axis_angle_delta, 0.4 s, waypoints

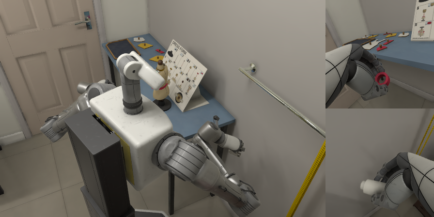R 560 -110 829, 46 19 -87, 41 -91 2, 28, tips 15 27 134, 26 71 135, 7 72 135, -11 47 60. L 341 705 824, 49 -12 -86, -71 -63 -32, 28, tips 15 -30 134, 25 -74 135, 7 -74 135, -11 -46 60. Base. Camera -345 -645 1916, 49 59 -64, 77 -64 -1

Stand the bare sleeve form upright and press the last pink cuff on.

right position: 0.0 0.0 10.2; gripper: 1.3; thumb: -0.4 2.6 -0.8; index: -0.1 -1.4 -0.4; middle: -0.1 -1.3 -0.5; ring: 0.0 -0.1 0.0
left position: 0.0 0.0 10.2; gripper: 1.3; thumb: 0.1 -1.8 -0.5; index: -0.1 0.9 -0.2; middle: 0.0 0.8 -0.3; ring: 0.0 0.1 0.0
base: 0.0 0.0 0.0
